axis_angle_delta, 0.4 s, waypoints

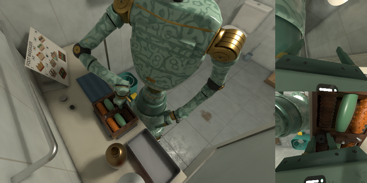R 290 -102 831, 0 -1 -100, 100 -4 0, 36. L 176 135 635, 46 -61 -64, 89 29 36, 110. Base. Camera 618 162 1606, -50 -25 -83, -53 85 6

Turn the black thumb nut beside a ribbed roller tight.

right position: 0.0 0.0 0.0; rotation: 0.01 0.01 1.00 1.0; gripper: 1.5
left position: 0.0 0.0 0.0
base: 0.0 0.0 0.0
